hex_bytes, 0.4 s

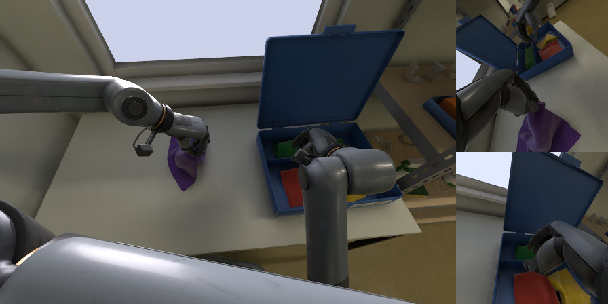R 190 445 301, -27 93 24, 35 -14 93, 22, tips 17 27 123, 25 66 124, 6 66 125, -14 66 121. L -86 449 304, -1 100 0, -94 -1 -34, 0, tips 15 -38 125, 24 -52 125, 6 -51 125, -13 -48 121. Base. Head 10 56. Camera 1398, 0 83 56, 100 0 0

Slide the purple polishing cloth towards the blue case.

800800800800800800C4480080080080080080080080080080080080089A7338EA7D37F18AEFFF800800800800800800800800800800800800800800800800800
